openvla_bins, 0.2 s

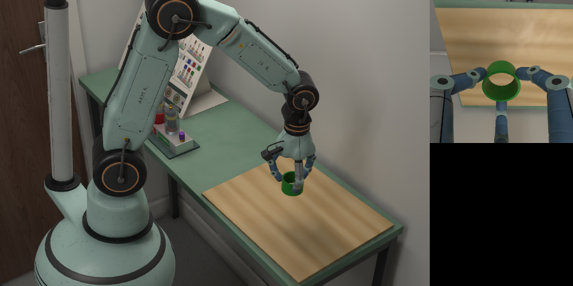R 191 89 1539, 1 81 59, -11 -58 81, 48, tips 0 -32 146, 28 16 146, -28 16 146. Base. Camera 1991, -1 -81 -59

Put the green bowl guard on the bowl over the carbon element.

104 102 142 128 128 128 60 128 128 128 128 128 128 128 128 128 128 128 128
